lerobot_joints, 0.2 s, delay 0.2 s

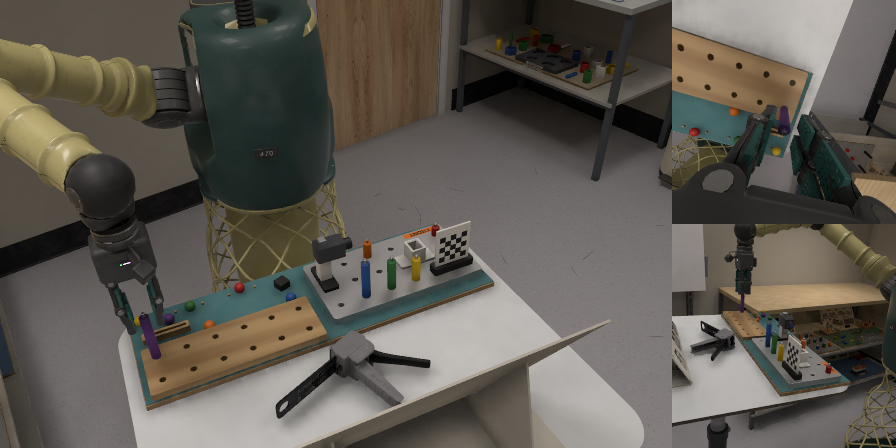R joints 133 38 49 95 -58 -78 28, 774 -237 128, -1 -1 -100, 23 -97 0, 30. Torso joints 565. Camera 1524 -30 785, -80 11 -59, 18 98 -6
{"j1.pos": 132.6, "j2.pos": 38.5, "j3.pos": 49.0, "j4.pos": 95.1, "j5.pos": -58.4, "j6.pos": -78.3, "j7.pos": 28.1, "grip.pos": 27, "t1.pos": 565.2}

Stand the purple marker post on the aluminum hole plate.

{"j1.pos": 131.3, "j2.pos": 39.0, "j3.pos": 49.4, "j4.pos": 95.8, "j5.pos": -59.8, "j6.pos": -77.3, "j7.pos": 28.9, "grip.pos": 27, "t1.pos": 565.3}
